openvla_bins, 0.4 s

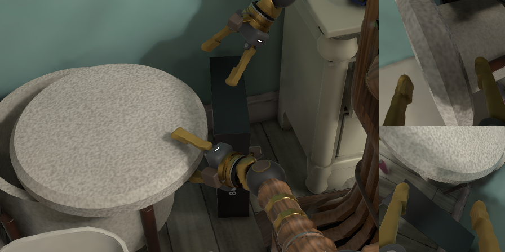R 69 -142 1279, -59 68 43, -45 -72 52, 100. L -3 62 1177, -68 -17 72, 32 81 50, 100. Camera 1281, -6 -70 -71

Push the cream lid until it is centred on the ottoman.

128 128 128 128 128 128 255 150 100 115 129 139 139 255
